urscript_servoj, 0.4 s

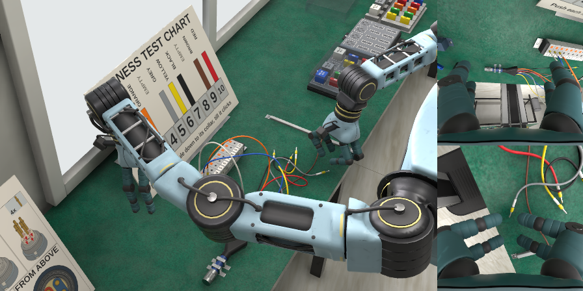R joints 35 72 -64 136 62 -72 80, 320 -195 40, 6 18 -98, 95 -31 0, 18, tips 19 -17 109, 19 17 109, -19 17 109, -19 -17 109. L joints 79 19 -65 45 82 -111 127, 560 182 172, -31 -14 -94, 21 -97 8, 112, tips 19 66 131, 19 -66 131, -19 -66 131, -19 66 131. Torso joints 652. Base. Camera 16 854 1121, 36 -61 -70, -85 -52 1
servoj([0.6151, 1.2567, -1.1150, 2.3821, 1.0746, -1.2573, 1.4020]) # right
rq_move(215) # right
set_thumb([0.019, -0.017, 0.109]) # right
set_index([0.019, 0.017, 0.109]) # right
set_middle([-0.019, 0.017, 0.109]) # right
set_ring([-0.019, -0.017, 0.109]) # right
servoj([1.3801, 0.3379, -1.1263, 0.7874, 1.4385, -1.9290, 2.2148]) # left
rq_move(0) # left
set_thumb([0.019, 0.066, 0.131]) # left
set_index([0.019, -0.066, 0.131]) # left
set_middle([-0.019, -0.066, 0.131]) # left
set_ring([-0.019, 0.066, 0.131]) # left
set_torso([0.652])
set_base([0.000, 0.000, 0.0000])

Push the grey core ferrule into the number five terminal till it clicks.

servoj([0.5312, 1.3878, -1.0996, 2.3802, 1.1479, -0.9293, 1.2959]) # right
servoj([1.3805, 0.3369, -1.1269, 0.7854, 1.4378, -1.9284, 2.2136]) # left
set_base([0.000, 0.000, -0.0001])
